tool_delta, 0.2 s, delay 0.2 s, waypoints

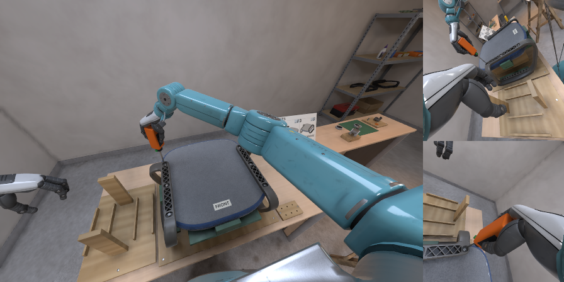R -227 372 437, -2 100 3, -95 -3 30, 36, tips 16 22 124, 20 73 125, 4 73 125. L -474 402 190, 0 100 0, -76 0 -65, 50, tips 15 -14 124, 21 -79 125, 4 -79 125. Base. Head -17 41. Camera 788, 0 66 75, 100 0 0

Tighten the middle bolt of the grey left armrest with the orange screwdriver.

R588437485500500518485t500531490i500480494m500490497 L500500500500500500501t500500500i500501500m500501500 B500500500 E495496
